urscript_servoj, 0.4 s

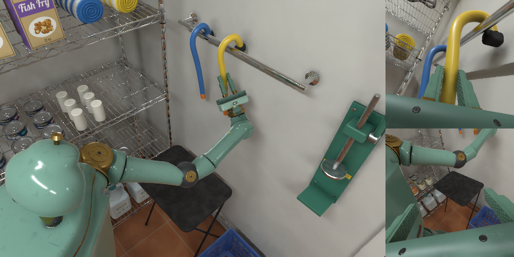R joints 69 47 -28 130 -85 81 -43, 360 -75 1151, -10 91 -40, 99 12 3, 110. L joints 73 9 51 57 -19 83 80, 483 633 1211, -40 57 71, 89 41 17, 23. Torso joints 260. Camera 429 -278 1826, -5 71 -70, 100 8 1
servoj([1.1991, 0.8161, -0.4870, 2.2685, -1.4783, 1.4203, -0.7528]) # right
rq_move(0) # right
servoj([1.2745, 0.1530, 0.8988, 0.9962, -0.3360, 1.4419, 1.3933]) # left
rq_move(202) # left
set_torso([0.260])

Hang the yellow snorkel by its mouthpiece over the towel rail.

servoj([1.1983, 0.8167, -0.4861, 2.2694, -1.4776, 1.4202, -0.7530]) # right
servoj([1.2647, 0.1672, 0.8953, 0.9618, -0.3422, 1.4953, 1.3935]) # left
rq_move(224) # left
